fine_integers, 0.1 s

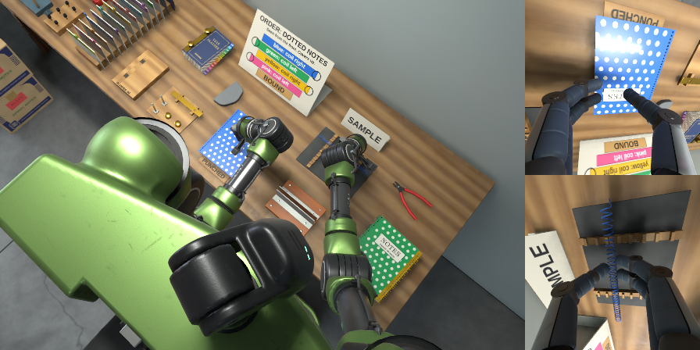R 606 92 54, 17 1 -99, -98 3 -17, 8, tips 0 -13 144, 12 12 146, -12 12 146. L 418 364 99, -1 20 -98, -3 98 20, 29, tips 0 24 145, 12 -23 146, -12 -23 146. Base. Camera 33 -53 1336, 26 23 -94, 65 -76 -1
60592,9209,5409,-20918,21562,-1653,751,0,-1252,14424,1151,1206,14617,-1152,1212,14628,41786,36353,9924,483,-31211,-3141,2941,0,2397,14522,1152,-2250,14638,-1151,-2259,14642,0,0,0

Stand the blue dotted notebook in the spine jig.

59349,7481,9023,-20930,21578,-1652,0,0,-552,14124,1151,495,14389,-1152,512,14328,41775,36332,9939,484,-31213,-3150,2983,0,2449,14515,1151,-2244,14626,-1151,-2211,14640,-10,5,-1
